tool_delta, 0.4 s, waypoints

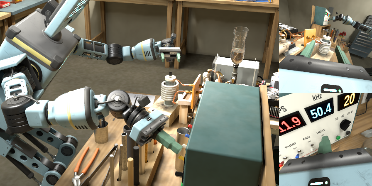R 104 554 765, 76 34 -55, -59 -1 -81, 0. L 163 636 1632, 0 0 -100, -100 0 0, 68. Base. Camera 865, 0 45 89, 100 -1 0

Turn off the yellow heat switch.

R502497509500500500500 L500500500500500500500
